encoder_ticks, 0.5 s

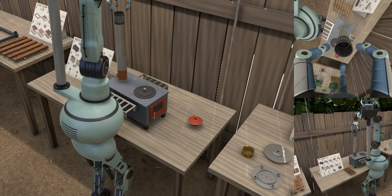R joints -24 -9 91 -3 93 30, 322 127 1338, 1 -1 -100, 99 -10 1, 76, tips 0 -46 146, 40 23 146, -40 23 147. Torso joints 310. Base. Camera -899 -1005 1902, 65 49 -58, 61 -79 0
1776,1949,3084,2015,3101,2384,76,0,-46,146,40,23,146,-40,23,147,310,0,0,2048

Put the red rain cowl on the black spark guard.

1953,1946,3048,2033,3134,2198,115,0,-66,146,57,33,146,-57,33,147,310,0,0,2048
